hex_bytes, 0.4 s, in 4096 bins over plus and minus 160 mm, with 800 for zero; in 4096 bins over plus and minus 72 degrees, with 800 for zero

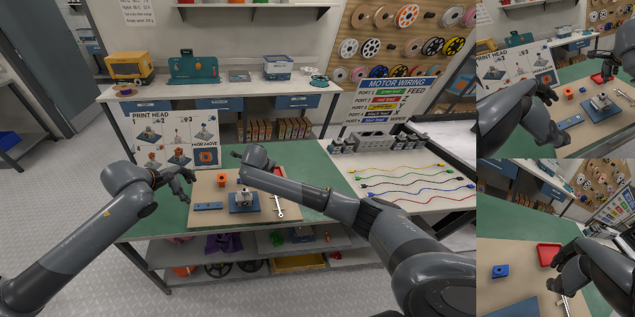R 99 569 537, -2 100 2, 61 0 79, 21, tips 17 28 123, 25 65 124, 6 67 124, -13 41 66. L -162 469 381, 44 90 3, 7 0 -100, 68, tips 17 -5 124, 27 -89 125, 6 -89 124, -13 -40 67. Camera 668, 0 66 75, 100 0 0

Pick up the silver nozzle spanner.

51979A7E78057F7AD4C238057DC8067FF8228058008008008037FC80C9C05F9B9A80E9D27F74A1800800800800800800800800800800800800
